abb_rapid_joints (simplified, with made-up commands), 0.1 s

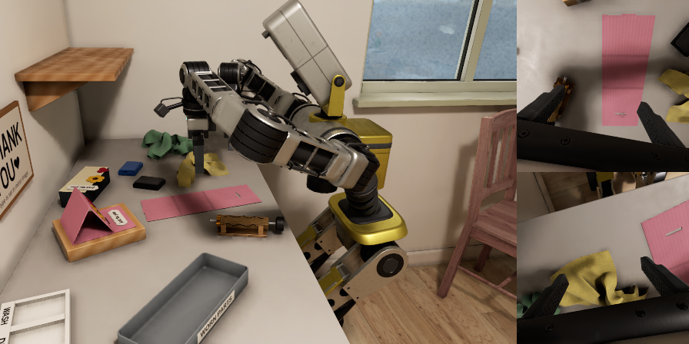R joints 122 55 -91 130 -60 97 -103, 291 -181 115, 0 0 -100, 0 100 0, 110. L joints 116 26 -88 96 -65 101 -107, 399 69 153, 0 0 -100, 0 -100 0, 110. Torso joints 226. Base. Camera 432 997 523, -18 -90 -40, -98 18 4
T_ROB_R: MoveAbsJ [122.1,54.9,-91.2,130.2,-59.5,96.9,-103.0], v10, fine, tool0;
T_ROB_R: g_MoveTo 110.0;
T_ROB_L: MoveAbsJ [115.8,25.7,-87.6,95.9,-65.1,100.6,-106.8], v10, fine, tool0;
T_ROB_L: g_MoveTo 110.0;
Set_torso [226.2];
Set_base [0.0,0.0,0.0];

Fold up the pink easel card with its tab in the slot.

T_ROB_R: MoveAbsJ [122.2,54.8,-91.1,130.3,-59.5,96.9,-102.8], v80, fine, tool0;
T_ROB_L: MoveAbsJ [115.9,25.9,-87.5,96.3,-65.1,100.6,-106.6], v100, fine, tool0;
Set_base [8.5,-0.2,-0.3];
